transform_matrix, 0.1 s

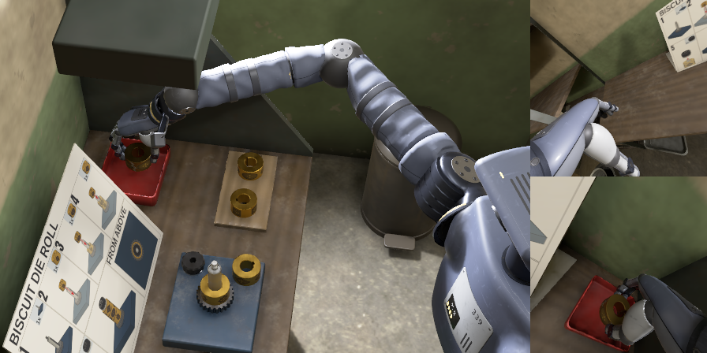R 591 -584 89, -1 0 -100, 89 -47 -1, 48, tips 15 14 125, 24 77 125, 6 78 126, -10 44 56, -22 42 51. L 489 249 272, 0 0 -100, -100 0 0, 96, tips 15 12 123, 21 -106 124, 4 -106 125, -13 -107 122, -28 -104 102. Base. Camera 654 611 1520, -17 -59 -79, -97 24 3
right matrix: 0.465 0.885 -0.012 0.591 0.885 -0.465 0.003 -0.584 -0.003 -0.013 -1.000 0.089; gripper: 0.048; thumb: 0.015 0.014 0.125; index: 0.024 0.077 0.125; middle: 0.006 0.078 0.126; ring: -0.010 0.044 0.056; little: -0.022 0.042 0.051
left matrix: 0.000 -1.000 0.000 0.489 -1.000 0.000 0.001 0.249 -0.001 0.000 -1.000 0.272; gripper: 0.096; thumb: 0.015 0.012 0.123; index: 0.021 -0.106 0.124; middle: 0.004 -0.106 0.125; ring: -0.013 -0.107 0.122; little: -0.028 -0.104 0.102
base: 0.000 0.000 0.000

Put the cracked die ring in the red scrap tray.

right matrix: 0.466 0.885 -0.003 0.604 0.885 -0.466 0.000 -0.599 -0.002 -0.002 -1.000 0.082; gripper: 0.033; thumb: 0.018 0.048 0.116; index: 0.023 0.060 0.122; middle: 0.005 0.059 0.120; ring: -0.010 0.043 0.056
left matrix: 0.000 -1.000 -0.001 0.489 -1.000 0.000 0.001 0.250 -0.001 0.001 -1.000 0.271
